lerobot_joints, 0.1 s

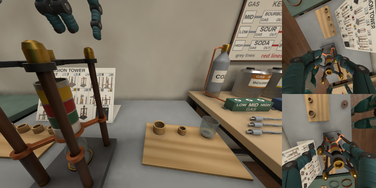R joints 118 18 -71 69 -73 98 84, 415 116 1124, 1 -1 -100, -99 12 -1, 70, tips 0 -44 146, 12 43 147, -12 43 147. L joints 118 80 -85 85 -67 106 7, 451 347 1202, 0 1 -100, 91 -41 -1, 34, tips 0 26 146, 12 -25 147, -12 -25 146. Torso joints 484. Base. Head 1 23. Camera 201 2 1077, 92 2 -39, 2 -100 0
{"right_j1.pos": 117.6, "right_j2.pos": 17.7, "right_j3.pos": -71.1, "right_j4.pos": 68.8, "right_j5.pos": -73.2, "right_j6.pos": 97.9, "right_j7.pos": 84.5, "right_grip.pos": 55, "right_thumb_x.pos": 0.0, "right_thumb_y.pos": -44.2, "right_thumb_z.pos": 145.7, "right_index_x.pos": 11.5, "right_index_y.pos": 42.6, "right_index_z.pos": 147.1, "right_middle_x.pos": -11.5, "right_middle_y.pos": 42.8, "right_middle_z.pos": 146.8, "left_j1.pos": 117.9, "left_j2.pos": 80.3, "left_j3.pos": -84.8, "left_j4.pos": 85.2, "left_j5.pos": -66.9, "left_j6.pos": 106.2, "left_j7.pos": 7.4, "left_grip.pos": 27, "left_thumb_x.pos": 0.0, "left_thumb_y.pos": 25.8, "left_thumb_z.pos": 145.7, "left_index_x.pos": 11.5, "left_index_y.pos": -25.1, "left_index_z.pos": 146.8, "left_middle_x.pos": -11.5, "left_middle_y.pos": -24.8, "left_middle_z.pos": 146.4, "t1.pos": 484.3, "forward.pos": 0.0, "left.pos": 0.0, "turn_left.pos": 0.0, "pan.pos": 1.1, "tilt.pos": 23.0}

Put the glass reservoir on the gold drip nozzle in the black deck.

{"right_j1.pos": 113.1, "right_j2.pos": 26.8, "right_j3.pos": -72.2, "right_j4.pos": 79.0, "right_j5.pos": -74.2, "right_j6.pos": 96.1, "right_j7.pos": 88.2, "right_grip.pos": 56, "right_thumb_x.pos": 0.0, "right_thumb_y.pos": -44.5, "right_thumb_z.pos": 145.7, "right_index_x.pos": 11.5, "right_index_y.pos": 43.0, "right_index_z.pos": 147.1, "right_middle_x.pos": -11.5, "right_middle_y.pos": 43.4, "right_middle_z.pos": 146.8, "left_j1.pos": 118.0, "left_j2.pos": 80.3, "left_j3.pos": -84.8, "left_j4.pos": 85.2, "left_j5.pos": -67.0, "left_j6.pos": 106.3, "left_j7.pos": 7.5, "left_grip.pos": 26, "left_thumb_x.pos": 0.0, "left_thumb_y.pos": 25.6, "left_thumb_z.pos": 145.7, "left_index_x.pos": 11.5, "left_index_y.pos": -25.2, "left_index_z.pos": 146.8, "left_middle_x.pos": -11.5, "left_middle_y.pos": -24.9, "left_middle_z.pos": 146.4, "t1.pos": 484.2, "forward.pos": -0.1, "left.pos": -0.1, "turn_left.pos": 0.0, "pan.pos": 1.2, "tilt.pos": 23.0}
